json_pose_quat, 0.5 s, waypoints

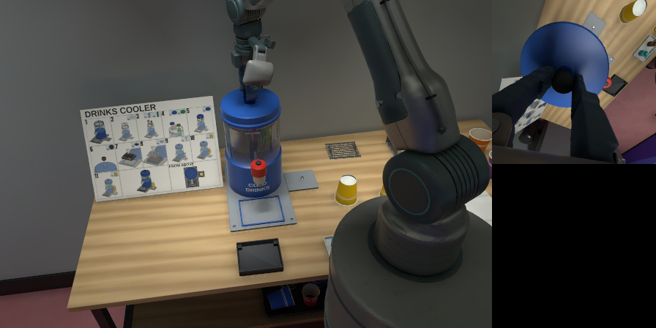R 610 122 341, 0 0 -100, -100 0 0, 35. Base. Camera -355 441 936, 74 -22 -64, -33 -94 -6
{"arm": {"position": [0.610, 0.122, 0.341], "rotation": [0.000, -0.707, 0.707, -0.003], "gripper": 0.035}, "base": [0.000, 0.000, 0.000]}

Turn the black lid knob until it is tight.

{"arm": {"position": [0.621, 0.138, 0.341], "rotation": [0.005, -0.184, 0.983, 0.000], "gripper": 0.000}}
